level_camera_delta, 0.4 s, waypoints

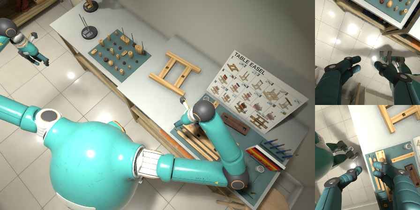R 100 812 240, -16 97 16, 84 5 55, 24, tips 0 -21 145, 12 20 146, -12 20 146. L -597 801 539, 0 100 0, 95 0 -32, 30, tips 0 25 146, 12 -23 147, -12 -23 147. Base. Camera 1102, -2 93 36, 100 2 0

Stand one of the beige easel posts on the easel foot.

R579600432487551499501t500499500i500500500m500500500 L500500500500500500499t500501500i500500500m500500500 B500500500
